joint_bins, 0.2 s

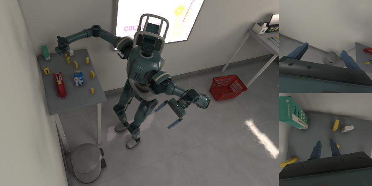R joints 69 77 -72 82 -120 91 87, 428 -616 106, -3 -44 -90, -99 -11 9, 29. L joints 100 127 -50 126 -65 74 4, 269 464 411, 84 -6 -55, -5 -100 3, 110. Torso joints 477. Base. Camera 826 733 1298, -48 -42 -77, -79 59 17

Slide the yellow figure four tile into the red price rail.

141 120 114 97 131 141 154 66 128 128 128 128 128 128 128 255 127 128 128 128
